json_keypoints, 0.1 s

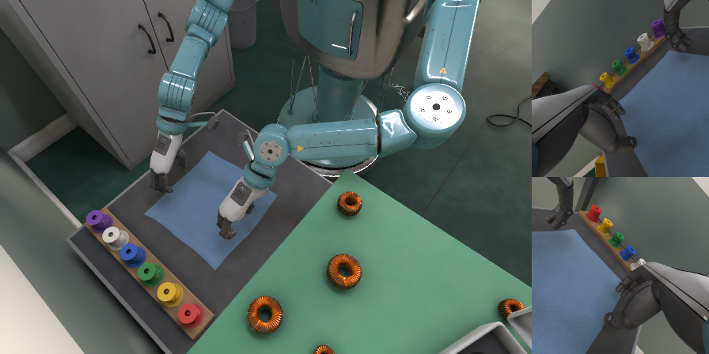R 705 -51 656, 0 0 -100, 99 17 0, 44, tips 15 18 125, 21 76 125, 4 76 125. L 685 145 656, 0 0 -100, -100 1 0, 46, tips 15 -16 124, 21 -77 125, 4 -77 125. Base. Camera 866 399 1358, -38 -34 -86, -65 76 -2
{"right": {"points": [705.0, -50.4, 775.8, 673.3, -56.0, 655.9, 736.0, -45.3, 655.7], "thumb": [15.1, 17.6, 124.6], "index": [21.1, 76.4, 125.2], "middle": [4.5, 75.9, 125.1]}, "left": {"points": [685.4, 145.2, 775.9, 652.2, 145.2, 655.9, 718.2, 144.7, 655.8], "thumb": [14.9, -16.2, 124.4], "index": [21.1, -77.3, 125.5], "middle": [4.2, -77.2, 125.0]}, "base": [0.0, 0.0, 0.000]}

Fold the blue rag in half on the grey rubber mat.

{"right": {"points": [705.8, -49.9, 775.9, 674.0, -55.5, 656.0, 736.8, -44.7, 655.8], "thumb": [15.2, 17.1, 124.9], "index": [20.9, 75.8, 125.6], "middle": [4.4, 76.0, 125.0]}, "left": {"points": [685.5, 145.4, 775.9, 652.3, 145.3, 655.9, 718.2, 144.8, 655.8], "thumb": [15.0, -16.1, 124.4], "index": [21.0, -77.5, 125.5], "middle": [4.3, -77.0, 125.1]}, "base": [0.1, 0.1, 0.000]}
